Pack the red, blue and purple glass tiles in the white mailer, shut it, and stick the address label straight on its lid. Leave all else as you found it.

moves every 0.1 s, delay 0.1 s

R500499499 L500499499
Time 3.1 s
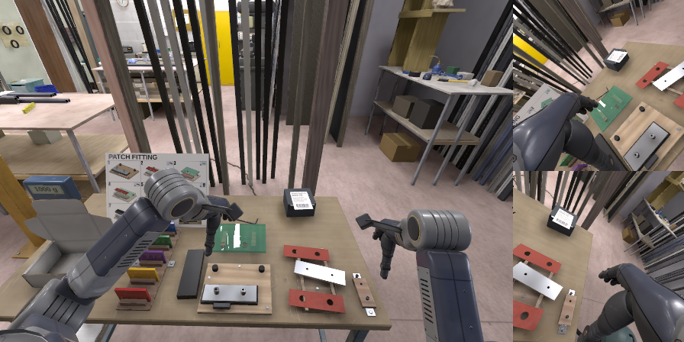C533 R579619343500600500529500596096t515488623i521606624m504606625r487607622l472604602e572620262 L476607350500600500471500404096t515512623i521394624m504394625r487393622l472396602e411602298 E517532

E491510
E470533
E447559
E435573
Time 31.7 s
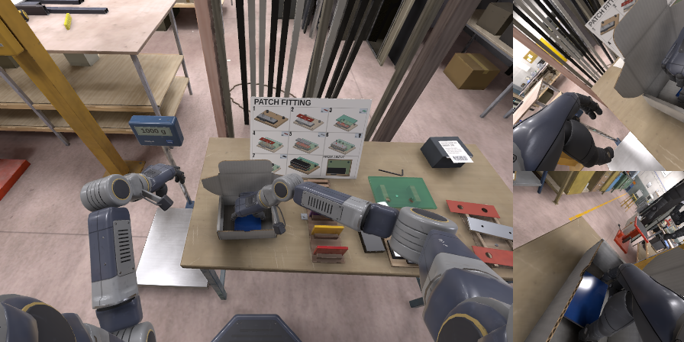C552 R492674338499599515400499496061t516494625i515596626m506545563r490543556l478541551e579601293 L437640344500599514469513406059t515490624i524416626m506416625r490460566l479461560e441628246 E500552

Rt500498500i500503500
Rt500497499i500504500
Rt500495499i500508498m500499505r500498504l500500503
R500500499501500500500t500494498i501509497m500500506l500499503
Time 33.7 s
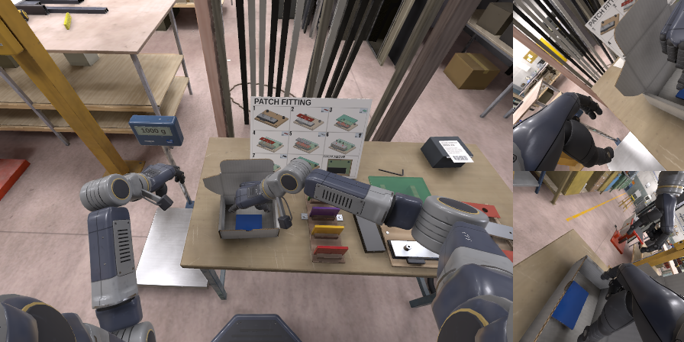C552 R495653335499598519400499497072t515487623i516606624m506544574r490540566l479539560e588594294 L437640344500599514469513406059t515490624i524416626m506416625r490460566l479461560e441628246 E500552

R555491496506501500500e540494467
R561498496506501500500
R562499497506502500500
R562499497506502499500e529496453
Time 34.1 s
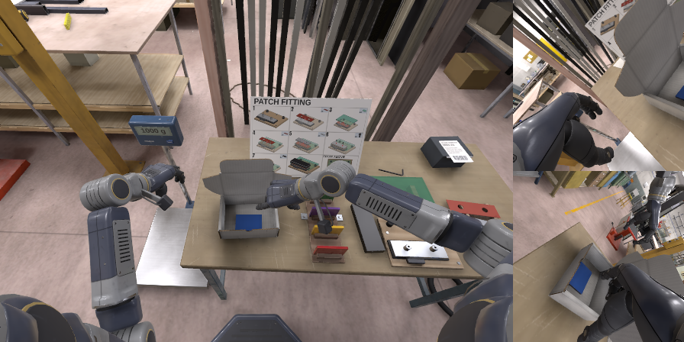C552 R519649335499596528400499499072t515488623i516606624m506544574r490540566l479539560e604591280 L437640344500599514469513406059t515490624i524416626m506416625r490460566l479461560e441628246 E500552

R561499498507501499500e524493454
R559501502508502499500e517496457
R555503506508502500500e510500462
R543504511508502500500
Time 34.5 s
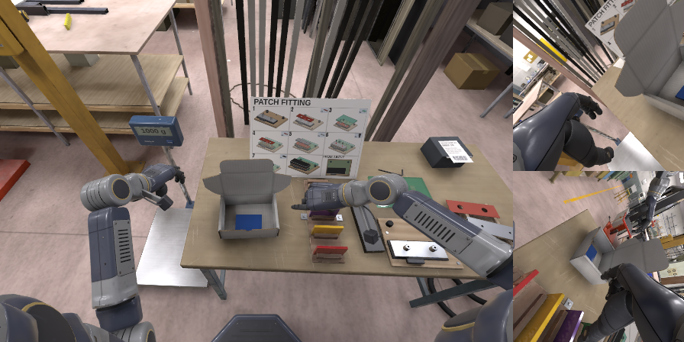C552 R545649336501592539400500502072t515488623i516606624m506544574r490540566l479539560e615590259 L437640344500599514469513406059t515490624i524416626m506416625r490460566l479461560e441628246 E500552

R529505514508502499500
R514504510505501499500
R503501503
hold
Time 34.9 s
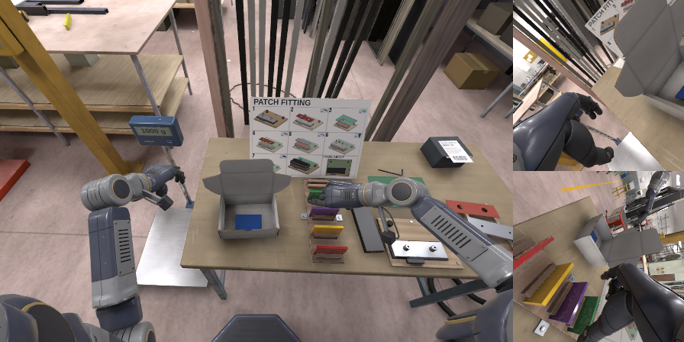C552 R556651341501588547400499504072t515488623i516606624m506544574r490540566l479539560e615592251 L437640344499599514469513406059t515490624i524416626m506416625r490460566l479461560e440628246 E500552

hold
R500499499
R500499499
hold
R499499499
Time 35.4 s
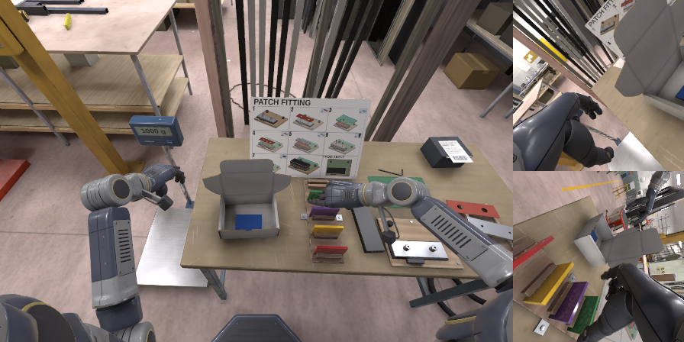C552 R556651341502588547400500504072t515488623i516606624m506544574r490540566l479539560e615592251 L437640344499599514469513406059t515490624i524416626m506416625r490460566l479461560e441628246 E500552

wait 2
R499509498507500500500
R499518497514500499500
R499522497516500499500
R499523498515500499500e482523476
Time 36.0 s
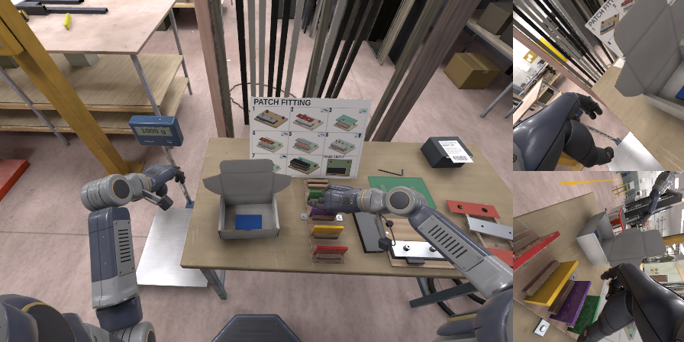C552 R556655341502583556400500504072t515488623i516606624m506544574r490540566l479539560e613597245 L437640344499599514469513406059t515490624i524416626m506416625r490460566l479461560e441628246 E500552

R499522499509500499500
R499519499t500504501i500491502
R499511499t500512502i500483502
Rt500511501i500484501
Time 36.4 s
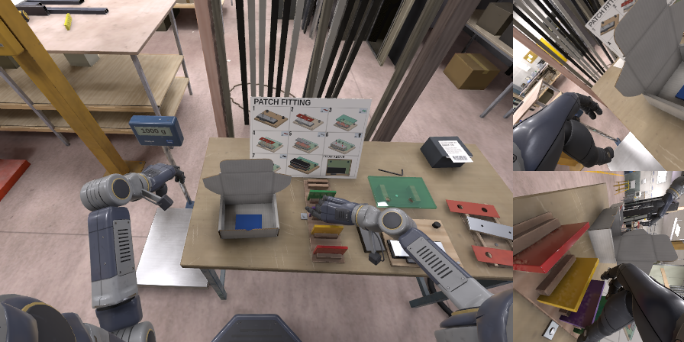C552 R556664341503574567400500504071t515488623i516604624m506544574r490540566l479539560e606605239 L437640344499599514469513406059t515490624i524416626m506416625r490460566l479461560e441628247 E500552

Rt500511500i500493500
Rt500507502i500496502l500500499
Rt500512503i500488503m500500497r500500497l501500497
Rt499516503i500479502
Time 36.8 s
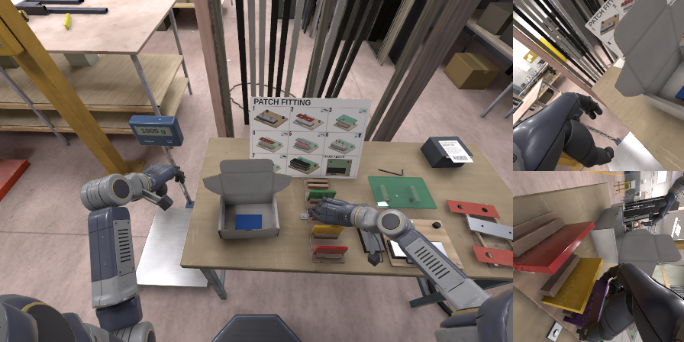C552 R556665341503575567400500504060t515495624i515597625m506544574r490540566l478539559e606605239 L437640344499599514469513406059t515490624i524416626m506416625r490460566l479461560e440628246 E500552

Ri501480501m500500497r500500497
R500500499t500518502m500500497r500500497l501501497
Ri501483501m500500497r500500497
Rm500500497
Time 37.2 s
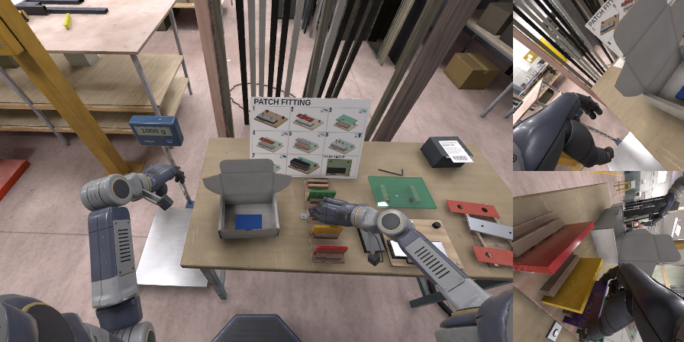C552 R556665341503575567400500504060t515494625i515595626m506544570r490540562l479539556e606605239 L437640344499599514469513406059t515490624i524416626m506416625r490460566l479461560e441628246 E500552

Rm500500497r500500497l500500498
hold
Rm500500497r500501497l500500498
R499499499
R499494499m500500497l500501499
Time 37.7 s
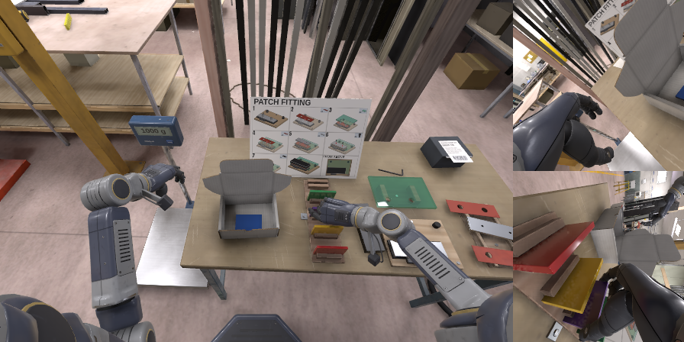C552 R556665341503575567400500504060t515495625i515595626m506544566r491540558l479540553e606605239 L437640344499599514469513406059t515490624i524416626m506416625r490460566l479461560e441628246 E500552

R500487499m500501498r499501499l500501499
R500477499
R499468499
R497463498t500517502r500501499l500501499e515482503
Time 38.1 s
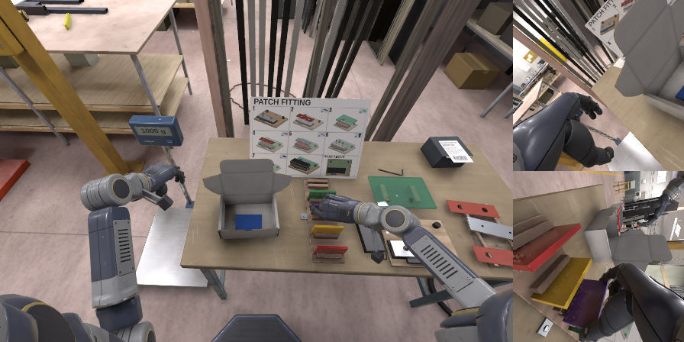C552 R556658341503575567400500504060t515495625i516595626m506545563r490541557l479541552e608603238 L437640344499599514469513406059t515490624i524416626m506416625r490460566l479461560e440628246 E500552

R495462496498500500500e516480506
R492471494492499500500e515480515
R489484492485498500500e513480526
R485492492482498500500e509483532
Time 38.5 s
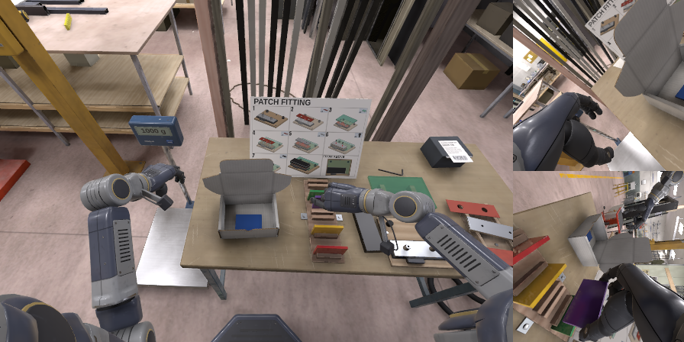C552 R554644339502580560400501503060t515495625i516595626m506545563r490542556l478542551e615594242 L437640344499599514469513406059t515490624i524416626m506416625r490460566l479461560e440628247 E500552

R479497492483498501500e504487535
R469499493485499501500
R459501494487499500500
R451502496489499500500
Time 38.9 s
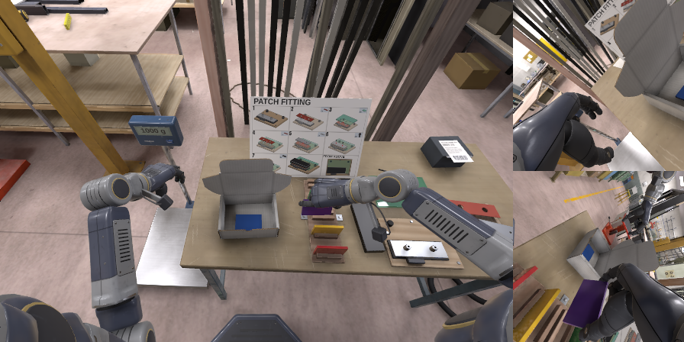C552 R542644335500593538400500500060t515495625i516595626m506545563r490542556l478542551e617588257 L437640344499599514469513406059t515490624i524416626m506416625r490460566l479461560e440628246 E500552

R446503498491499500500
R443503499492499500500e474502548
R443503499491499500500e469500547
R444503498491499500500e464502543
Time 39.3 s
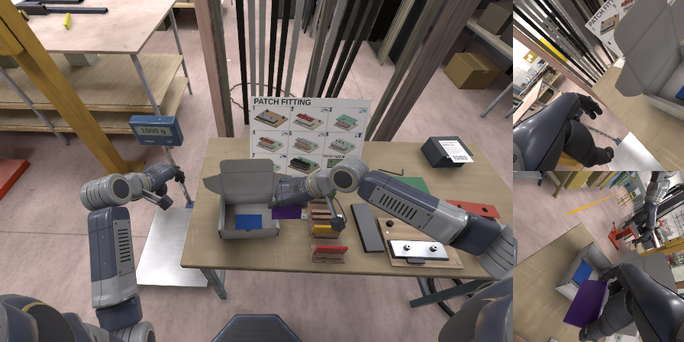C552 R518646334500597524400501498060t515495625i516595626m506545563r490542556l478542551e608589277 L437640344499599514469513406059t515490624i524416626m506416625r490460566l479461560e440628246 E500552

R445503498492499501500e462503538
R450503498493499501500e463502532
R459502498494499501500
R476500498
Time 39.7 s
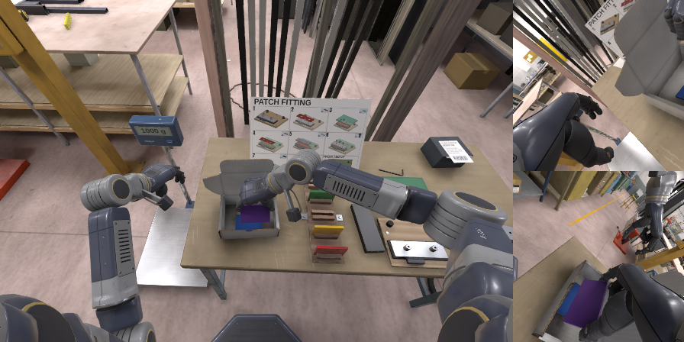C552 R496648333500599511400500496060t515495625i516595626m506545563r490542556l478542551e592590294 L437640344499599514469513406059t515490624i524416626m506416625r490460566l479461560e441628246 E500552

R493499499499500500500
hold
hold
hold
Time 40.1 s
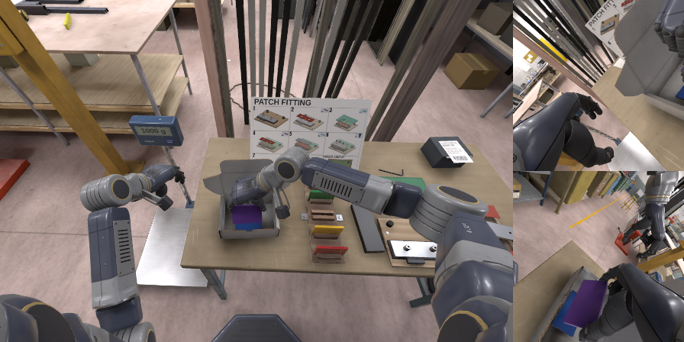C552 R492648333500600508400500496060t515495625i516595626m506545563r490542556l478542551e586590298 L437640344500599514469513406059t515490624i524416626m506416625r490460566l479461560e441628246 E500552

hold
R501513502
R503527504
R503532504
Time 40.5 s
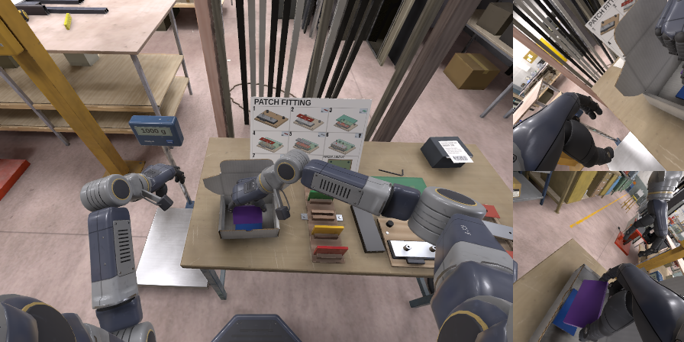C552 R492652334500600508400500496060t515495625i516595626m506545563r490542556l478542551e586591297 L437640344500599514469513406059t515490624i524416626m506416625r490460566l479461560e441628246 E500552

R503531505501499501500e493512496
R502525504
R501517502501500500500
R500512505502500500500
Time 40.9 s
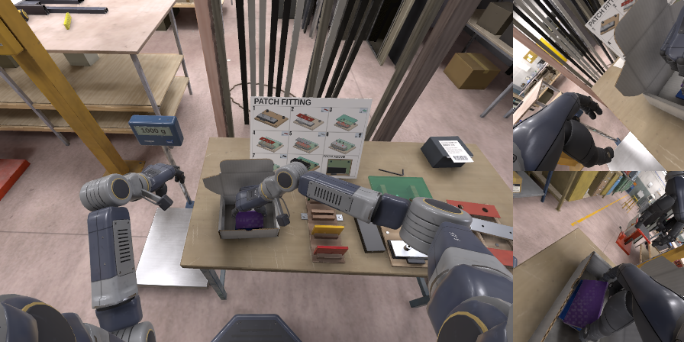C552 R493664336499600509400499495060t515495625i516595626m506545563r490542556l478542551e583596295 L437640344500599514469513406059t515490624i524416626m506416625r490460566l479461560e441628246 E500552

R500511508504500500500
R500512507505500500500
R500514504505500500500t501513502i500486502r500501500
R500515502504500500500t500504501i500495501
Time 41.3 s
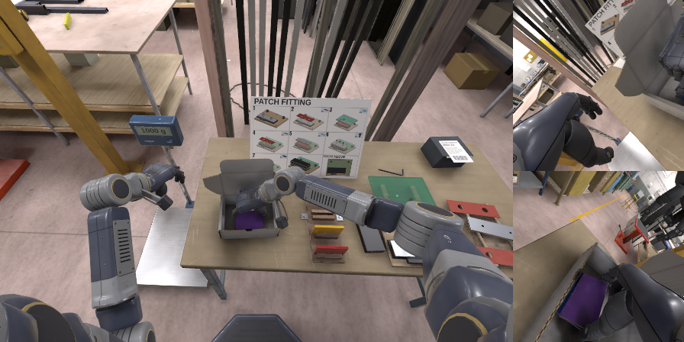C552 R493670339499599514400500495060t515495625i516595626m506545563r490542556l478542551e581599294 L437640344500599514469513406059t515490624i524416626m506416625r490460566l479461560e441628246 E500552

R500514500504500500500t500499500i500501500r500499500
R500508499t499498500i500502500r500499500
Rt500497499i501503500
Rt500497499i500503500
